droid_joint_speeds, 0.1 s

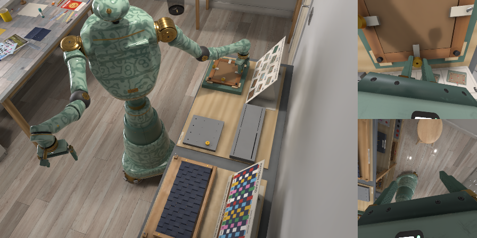R joints 75 -4 37 55 68 160 78, 576 -360 402, 0 1 -100, 0 -100 -1, 110. L joints -4 36 98 53 36 -108 157, -33 732 94, 0 0 -100, -62 78 0, 23. Torso joints 490. Base. Camera 1355 40 1510, -61 10 -79, 24 97 -6

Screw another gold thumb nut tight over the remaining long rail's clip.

[0.00, 0.01, 0.00, 0.00, 0.01, 0.00, 0.00, 0.00, 0.02, -0.04, 0.05, 0.14, 0.02, -0.14, 0.03, 0.87, 0.000, 0.000, 0.000, 0.00]
